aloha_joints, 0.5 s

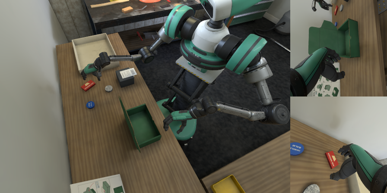R joints 29 21 7 88 -11 -81 32, 567 -473 112, 3 -14 -99, 69 -71 12, 82, tips 15 -2 125, 21 95 126, 4 95 125, -13 96 122, -27 95 107. L joints 32 59 -37 128 48 -58 -27, 479 163 169, 54 21 -82, -34 94 2, 44, tips 15 -18 124, 21 -76 125, 4 -76 125, -13 -77 121, -27 -79 109. Torso joints 293. Base. Camera 787 239 867, -42 -38 -83, -70 71 3
[0.565, 1.024, -0.637, 2.232, 0.833, -1.007, -0.478, 0.45, 0.015, -0.018, 0.124, 0.021, -0.076, 0.125, 0.004, -0.076, 0.125, -0.013, -0.077, 0.121, -0.027, -0.079, 0.109, 0.514, 0.369, 0.119, 1.527, -0.192, -1.413, 0.564, 0.85, 0.015, -0.002, 0.125, 0.021, 0.095, 0.126, 0.004, 0.095, 0.125, -0.013, 0.096, 0.122, -0.027, 0.095, 0.107, 0.293, 0.000, 0.000, 0.000]

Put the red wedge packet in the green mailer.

[0.565, 1.024, -0.638, 2.231, 0.834, -1.007, -0.479, 0.46, 0.015, -0.017, 0.124, 0.021, -0.076, 0.125, 0.004, -0.075, 0.125, -0.013, -0.077, 0.121, -0.027, -0.079, 0.109, 0.797, 0.356, 0.145, 1.088, -0.342, -1.417, 0.829, 0.85, 0.015, -0.002, 0.125, 0.021, 0.095, 0.126, 0.004, 0.095, 0.125, -0.012, 0.096, 0.122, -0.027, 0.097, 0.107, 0.293, 0.000, 0.000, 0.000]
